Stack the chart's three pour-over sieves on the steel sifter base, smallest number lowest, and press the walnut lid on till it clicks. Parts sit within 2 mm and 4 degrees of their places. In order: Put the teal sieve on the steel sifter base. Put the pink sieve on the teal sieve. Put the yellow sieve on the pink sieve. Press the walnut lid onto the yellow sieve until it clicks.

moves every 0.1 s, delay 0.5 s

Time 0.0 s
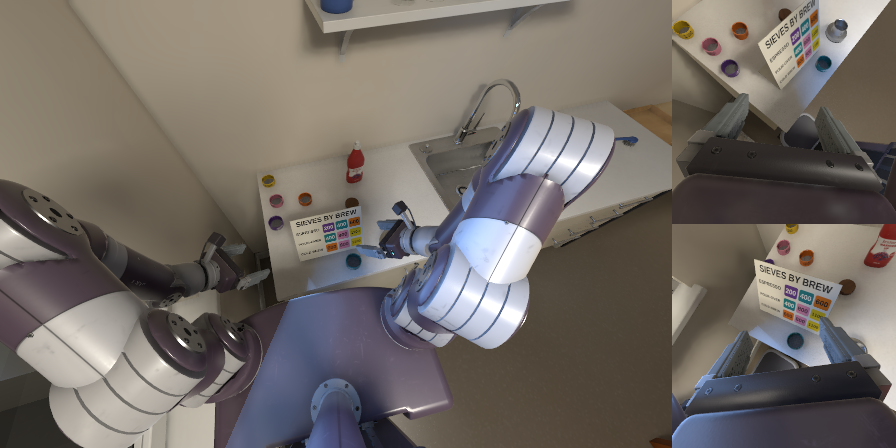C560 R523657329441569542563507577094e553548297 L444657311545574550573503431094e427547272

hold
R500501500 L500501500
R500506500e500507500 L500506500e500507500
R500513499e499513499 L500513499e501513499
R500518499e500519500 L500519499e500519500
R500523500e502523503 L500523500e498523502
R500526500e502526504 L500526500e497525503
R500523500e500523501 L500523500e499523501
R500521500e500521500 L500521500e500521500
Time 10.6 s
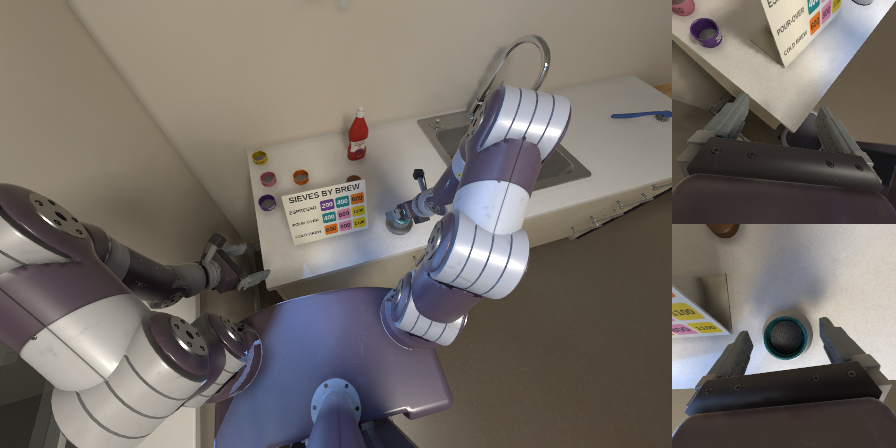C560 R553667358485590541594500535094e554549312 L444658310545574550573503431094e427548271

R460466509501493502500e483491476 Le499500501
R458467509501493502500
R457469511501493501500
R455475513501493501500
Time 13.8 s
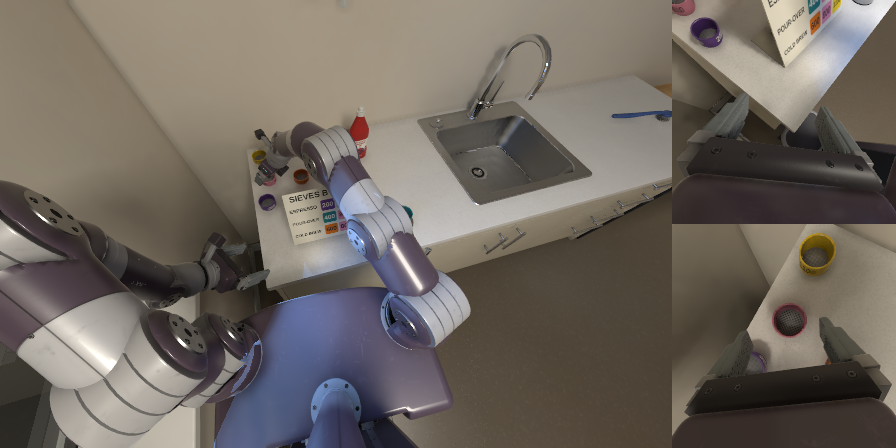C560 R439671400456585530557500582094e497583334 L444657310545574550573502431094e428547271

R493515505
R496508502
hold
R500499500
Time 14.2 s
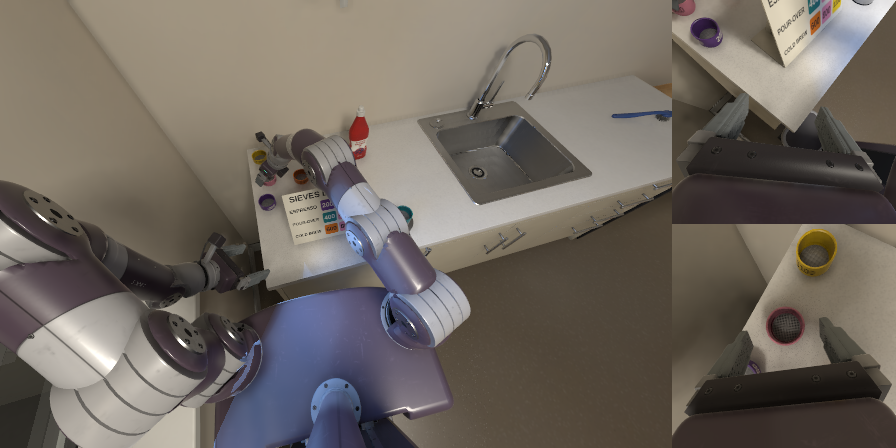C560 R436678404456585529557500582094e495593337 L444657310545574550573502431094e428547271

hold
R501499499
R501499499501500500461
hold
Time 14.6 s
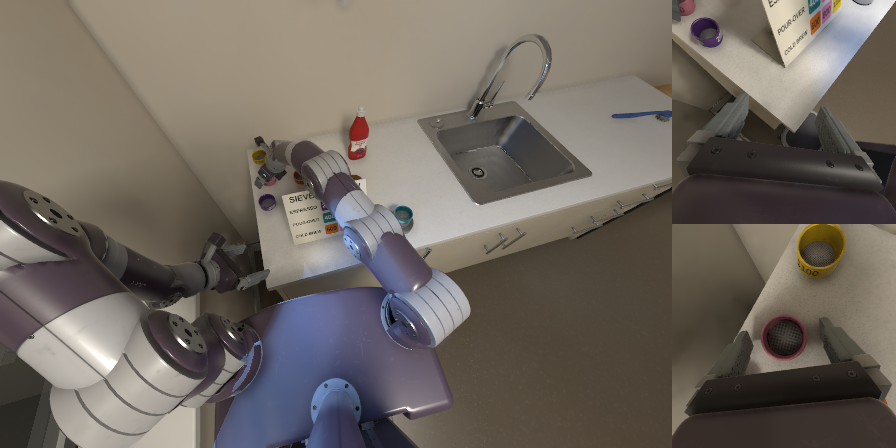C560 R434683406456585530557500582094e494600337 L444657310545574550573502431094e428547271

hold
hold
R502499499500500500494
hold
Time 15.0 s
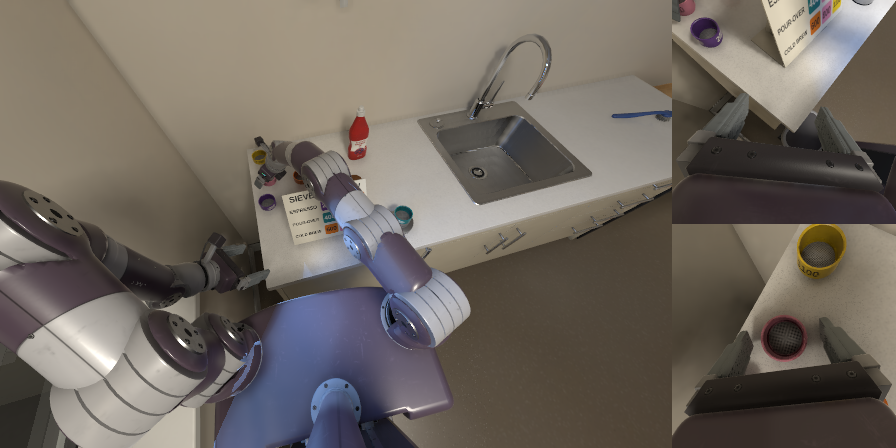C560 R434683406456585530557500582085e494600337 L444657310545574550573502431094e428547271

R501498499
hold
hold
hold
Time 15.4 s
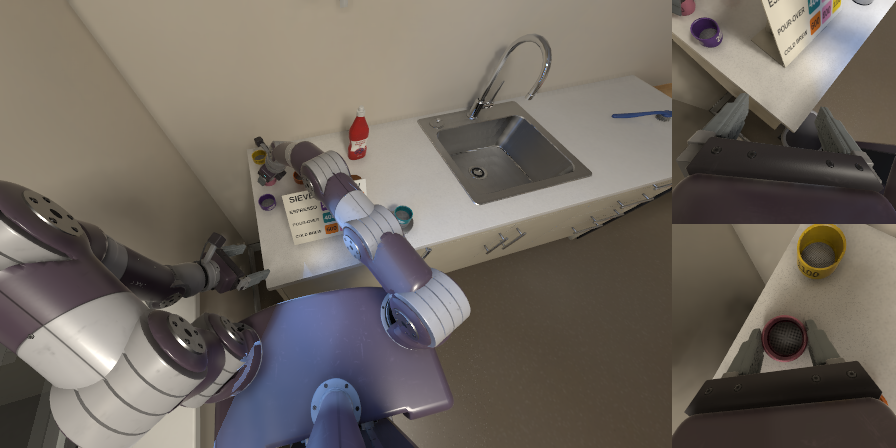C560 R434683406456585530557500582059e494600337 L444657310545574550573502431094e428547271

hold
hold
R502499499
hold
R502498499
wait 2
R502486499500501500500
R503472498500502500500
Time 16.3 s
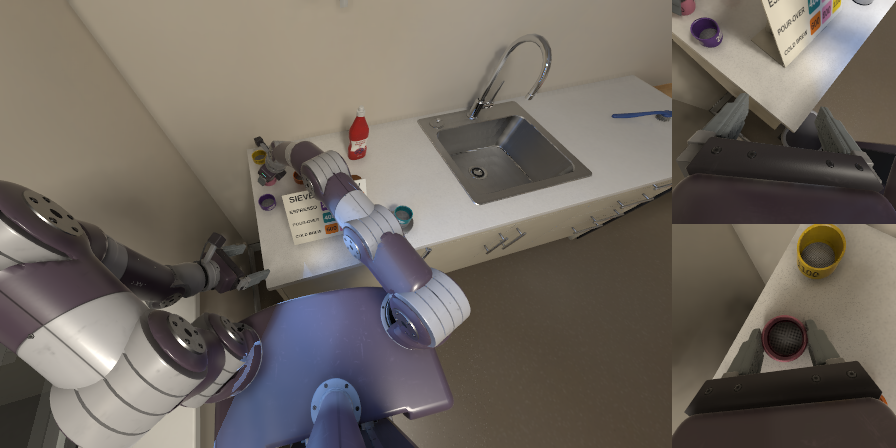C560 R434682406456585530557500582059e494600337 L444657310545574550573502431094e428547271

R507460495500504500500
R513454490499505500500
R523457483499505500500
R533465477499505500500
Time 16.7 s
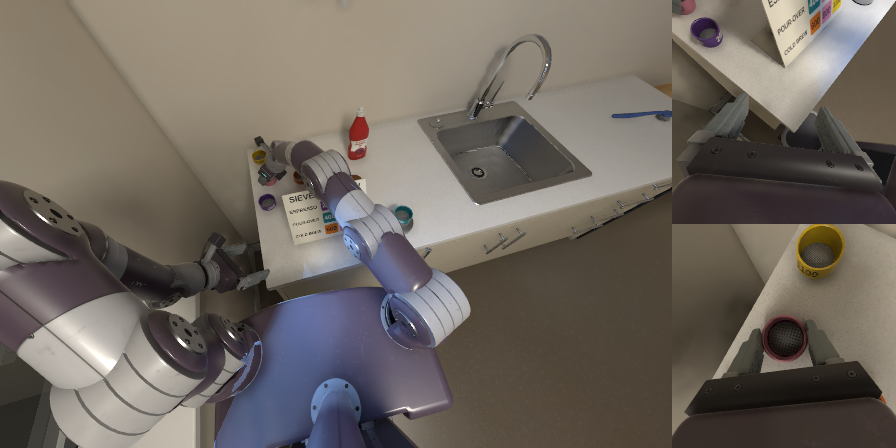C560 R435682406457585530557500582059e494598337 L444657310545574550573502431094e428547271

R539470473499505500500
R540473472499505499500
R540475471499505499500
R540475471499505499500
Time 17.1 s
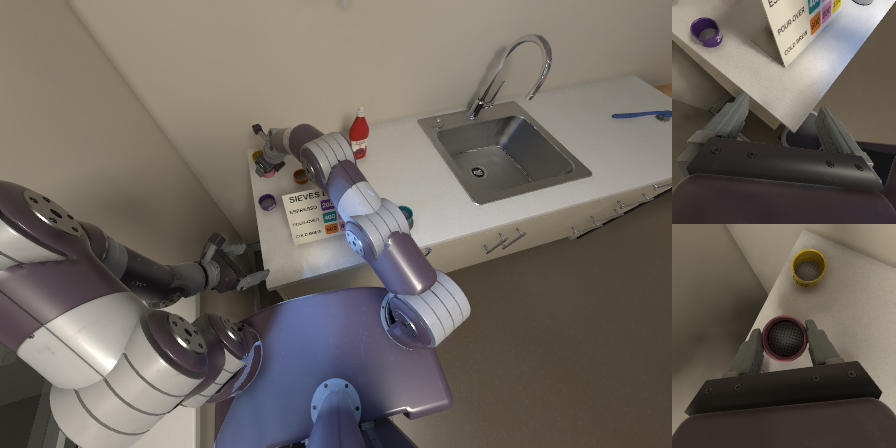C560 R438664403458584533562500579059e498577332 L444657310545574550573502431094e428547271

R541475471499505499500
R541475471499505499500
R541476472499505500500
R541476472499505500500
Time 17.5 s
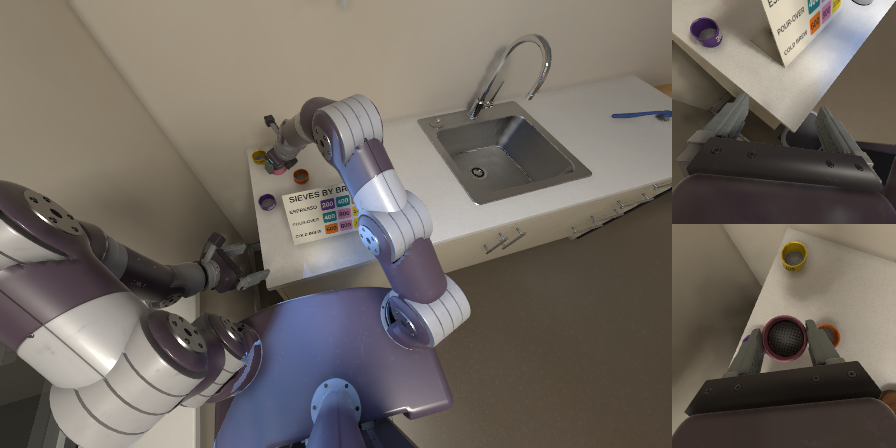C560 R454651392460584537568500573059e507556322 L444657310545574550573502431094e428547271

R541476471499505499500
R542478471499505499500
R544482472499505499500
R546487473499506499500
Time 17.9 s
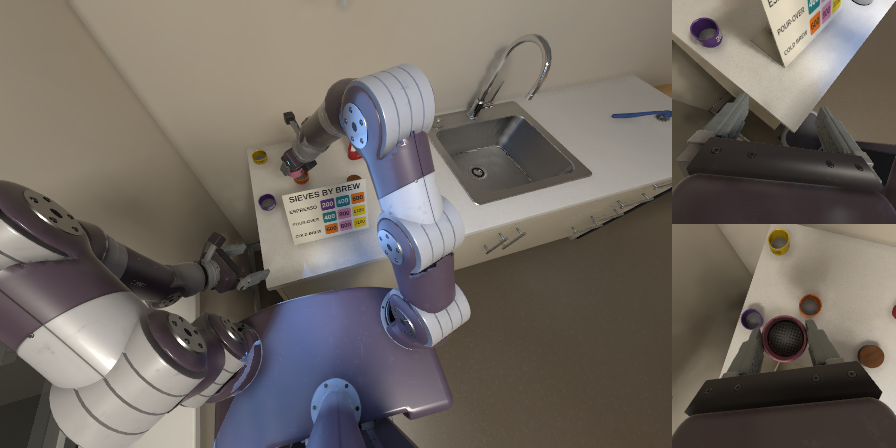C560 R471639380463584540573500568059e519542309 L444657310545574550573502431094e428547271

R548496475500507499500
R550504477500507499500
R549514480499506499500
R548523484499506499500
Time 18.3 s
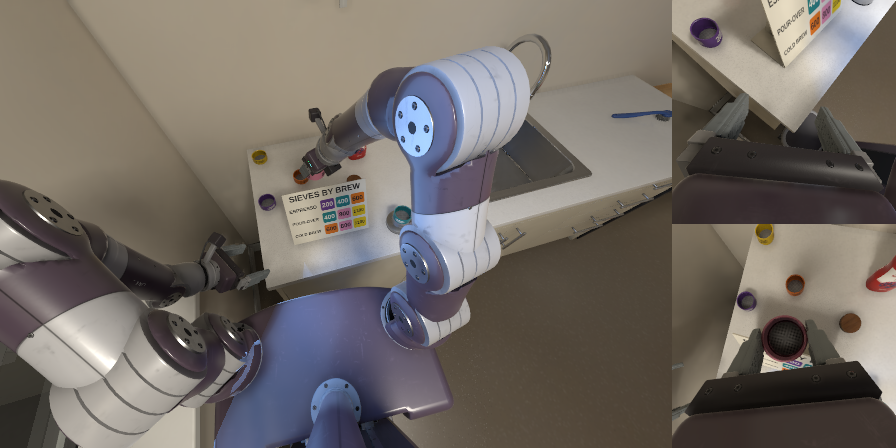C560 R488629368466584542578500562059e530533293 L444657311545574550573502431094e428547271

R545530488499506499500
R543535491500506498500e505512511
R541537492500506498500
R540538493499506499500
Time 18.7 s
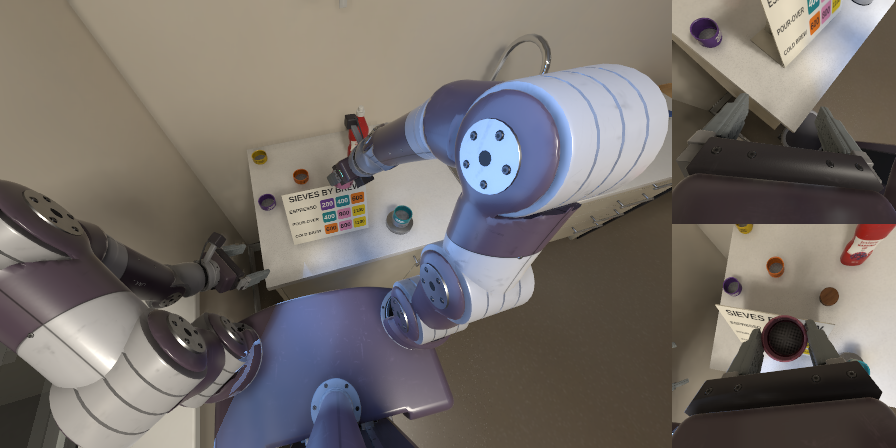C560 R509627357470584545584500554059e537531281 L444657311545574550573502431094e427547272

R539537494500506499500e515517527
R538536493500505499500e519516531
R531529495500504499500e518516522 Le501500500
R521520497500504499500e513511515
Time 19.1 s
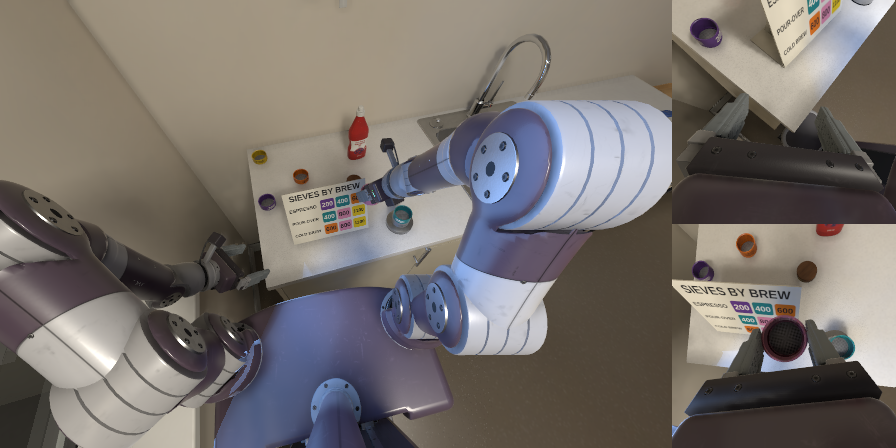C560 R528640352474584547588501547059e540536284 L444657311545574550573503431094e428546271

R511509497
hold
R500500499
R500500500
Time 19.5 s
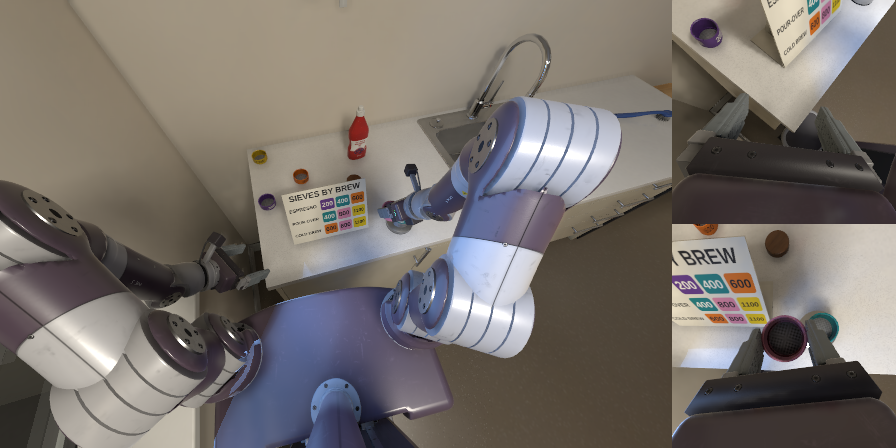C560 R544656349477584548591501541059e548544295 L444656311545574550573503431094e428546271

R501500502
R506500509
R512500516
R515500520
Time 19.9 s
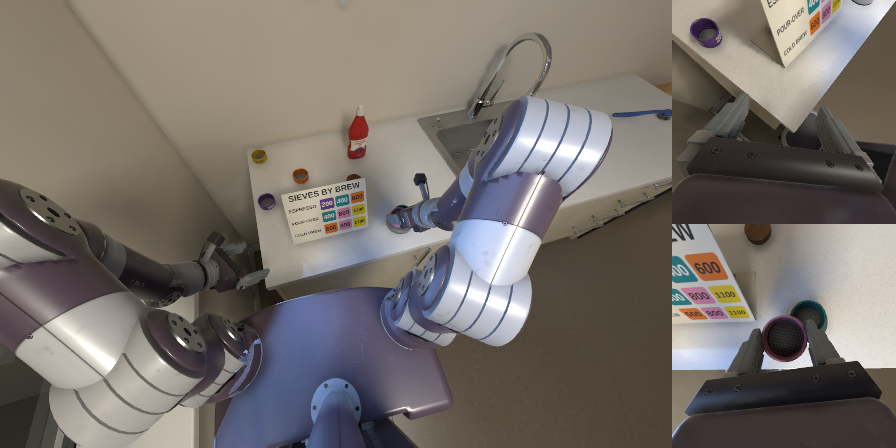C560 R547660348479585549592500538059e550545297 L444656311545574550573503431094e428546271

R514501519
R509505513
R503508505501500499500
R500507500
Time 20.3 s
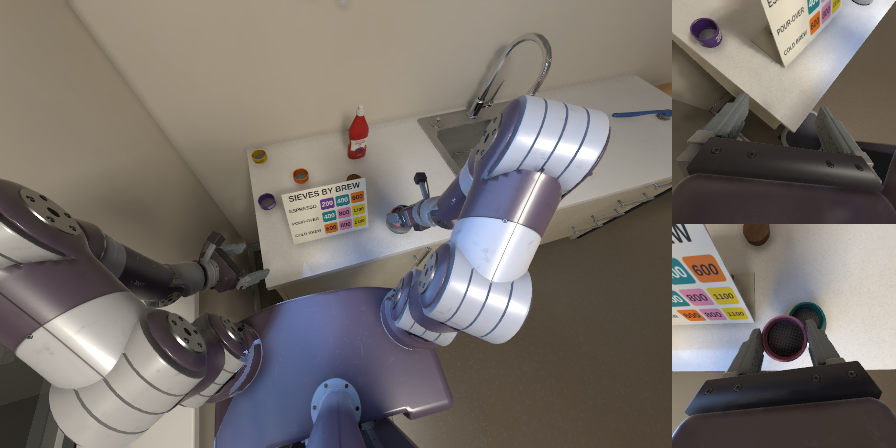C560 R549660351479585549592501539059e552546301 L444656311545574550573503431094e428546271

R500505499
R500505500
R500506499
hold
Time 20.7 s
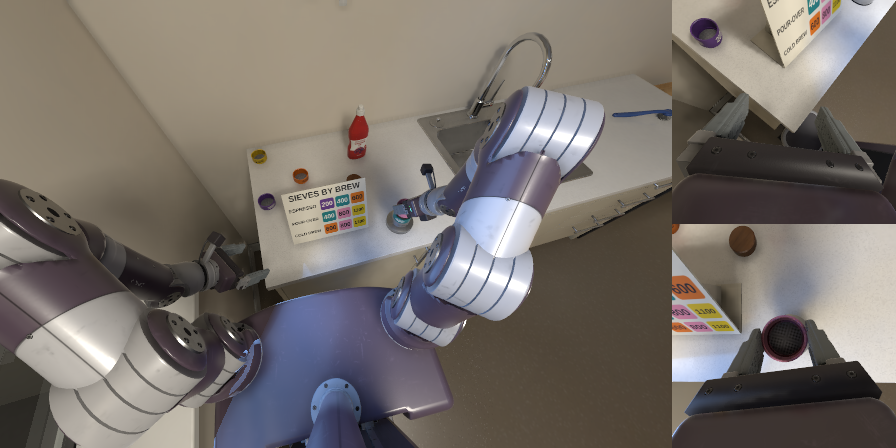C560 R554662358479585549592501539059e555549306 L444656310545574550573503431094e427546271

R500500499
hold
hold
R500500499500500500535
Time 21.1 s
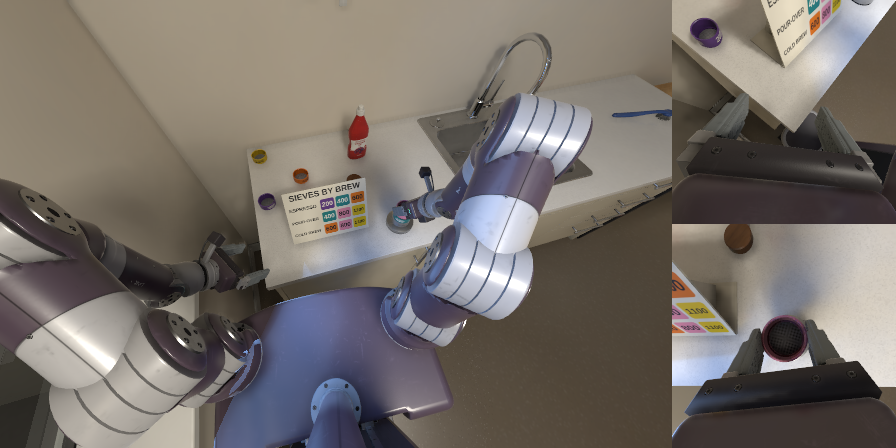C560 R554665358480585549592500539059e555551307 L444656311545574550573503431094e428546271

hold
hold
hold
hold
hold
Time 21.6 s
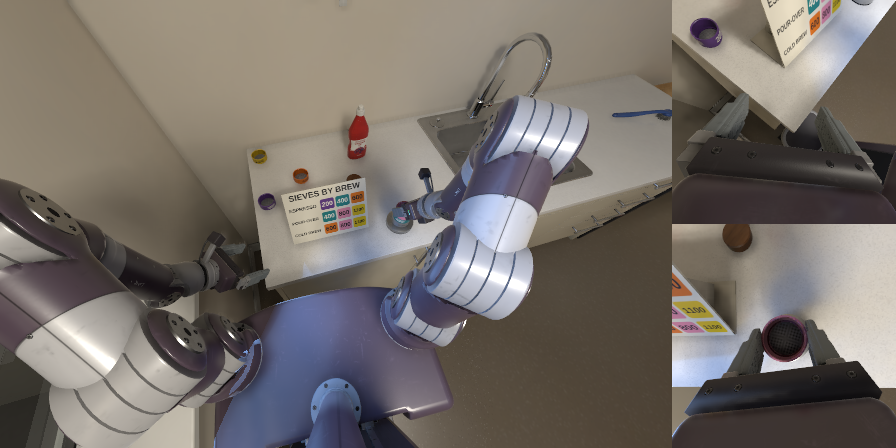C560 R554666358479585549592500539080e555551307 L444656311545574550573503431094e428546271

hold
hold
R499500500
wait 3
R502489494 L498501512500498500500e496501511
R506479489500501500500 L495503526501496499500
R515474485500505500500 L492505537501494499500
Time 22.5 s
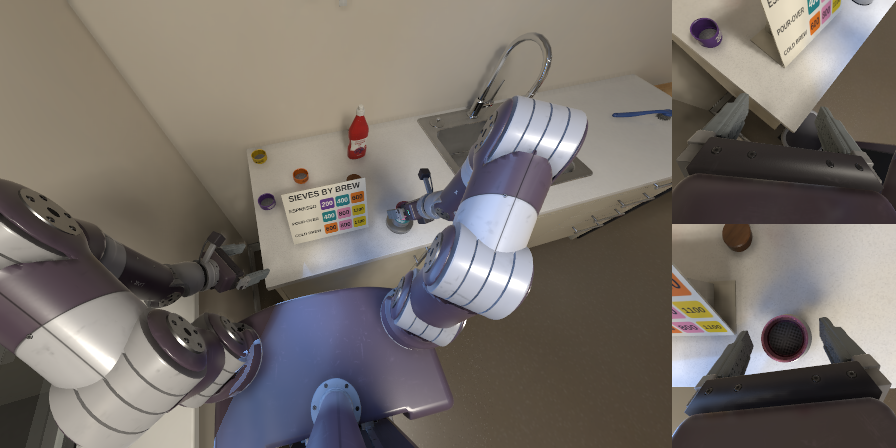C560 R554666358480585549592500539094e555551307 L444656311545574550573503431094e428546271

R525474482500509500500 L490505545502493499500
R534477482500513500500 L489504549502492499500
R539481483499515500500 L489505550502491499500
R540483483499516500500 L490505551503492499500
R539484483499516500500 L489505551503492499500
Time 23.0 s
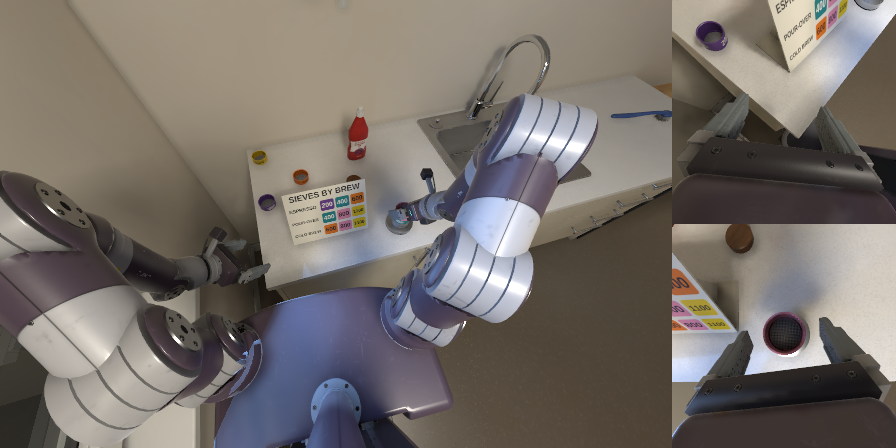C560 R556661355480584550593500537094e555546301 L443659318544573552575502434094e426550278

R532486486500513500500 L488505550502491500500
R524490489500510499500 L488505550502491500500
R513494494 L489504550502492499500
L489504550502492499500
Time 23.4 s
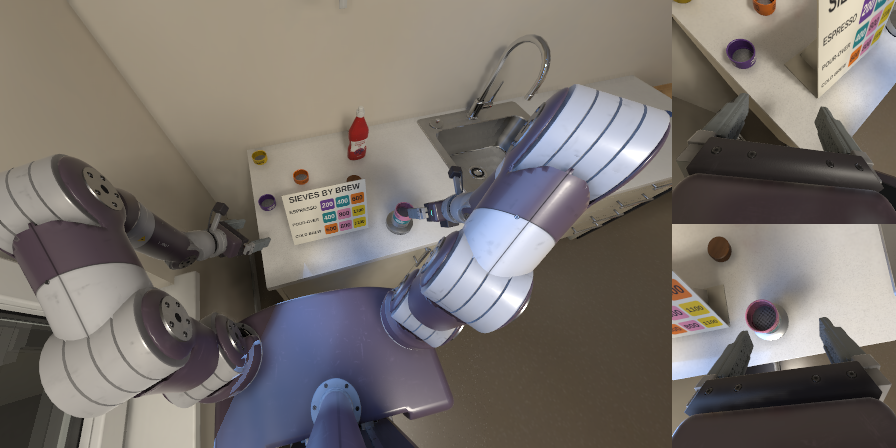C560 R571651348490584553598500518094e557539292 L438662340539572558582502443094e426556290

L489505550503491499500
L488505550503491499500
L488504549502491500500
L489504549502492500500
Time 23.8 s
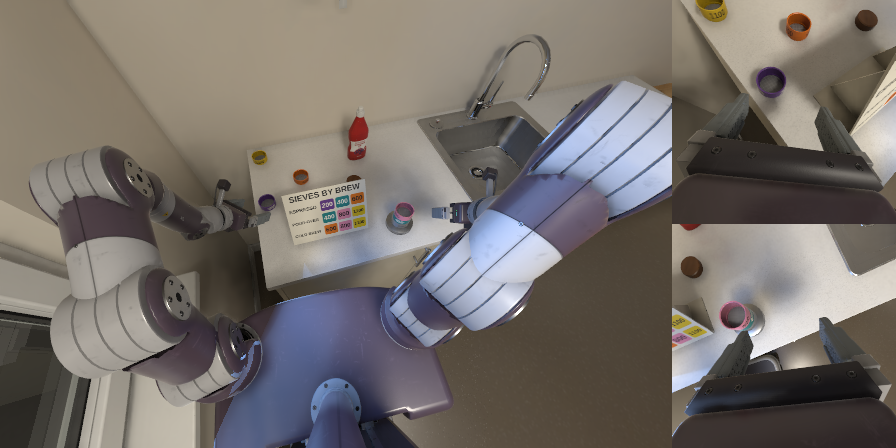C560 R583646342500584554600500500094e557537288 L433665362532570564588502453094e426563301

L489504550503492499500
L488504549503491499500
L489504548502491499500
L489504546502492499500
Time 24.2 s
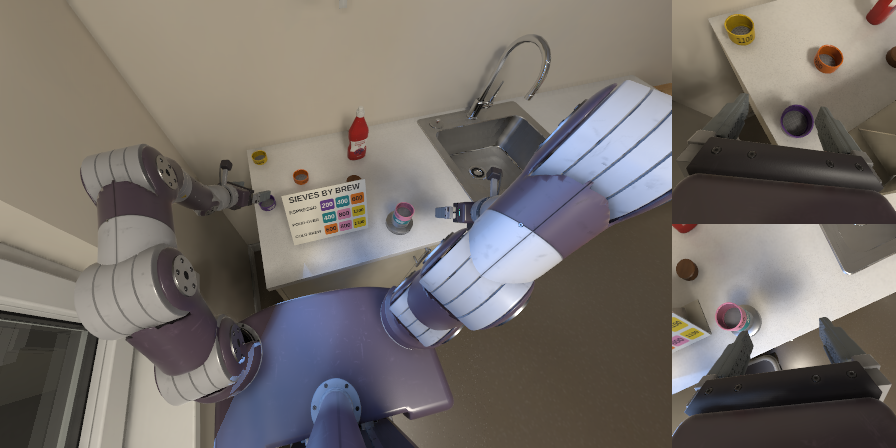C560 R584646342500585553600500500094e557537287 L428668385525568569594501465094e426572311

L491503537502494500500
L494501526502495500500
L496499513
L498498504
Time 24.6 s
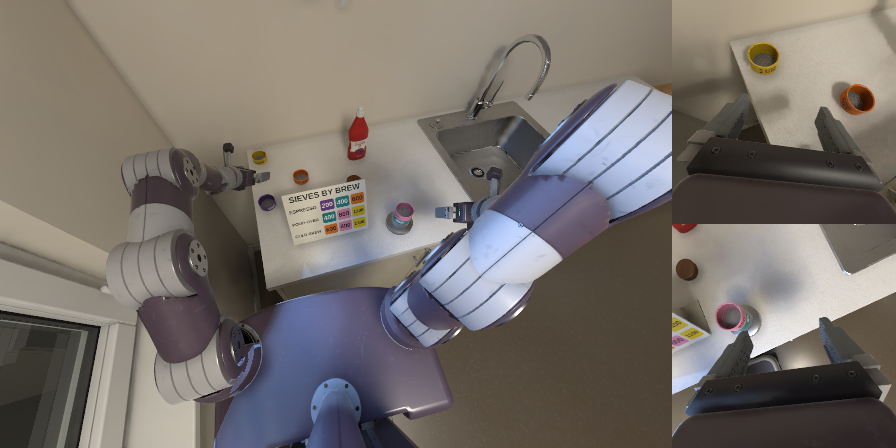C560 R584646342500585553600500500094e557537287 L423671407518566573597500476094e427583321

hold
hold
hold
hold
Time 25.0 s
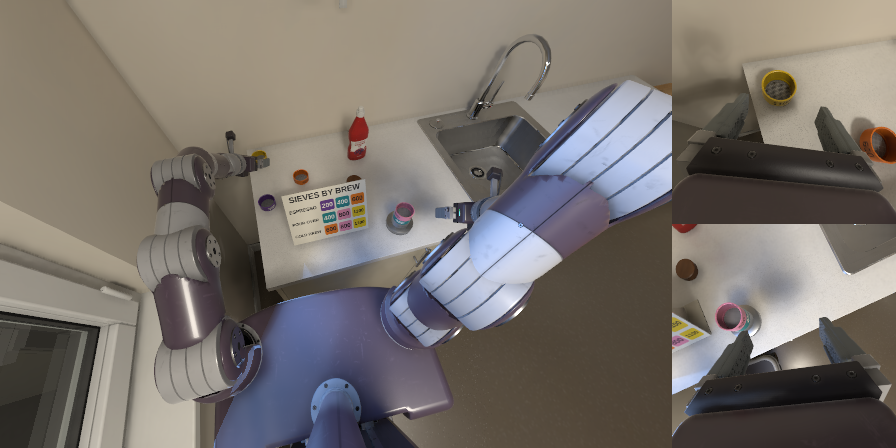C560 R584646342500585553600500500094e557537287 L420673421513565575599499484094e427592326

hold
L499498498
hold
hold
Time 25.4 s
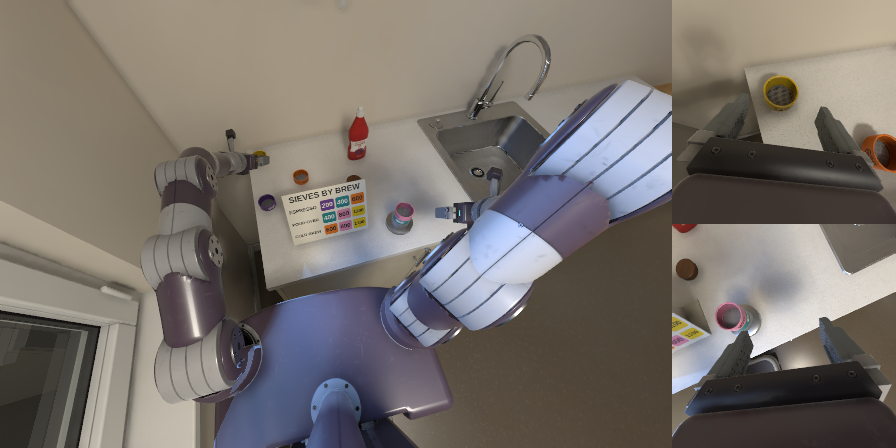C560 R584646342500585553600500500094e557537287 L420673422512565575599500484094e427592326

hold
L500505507
L500510514
L500514518
L501513519
L501511515
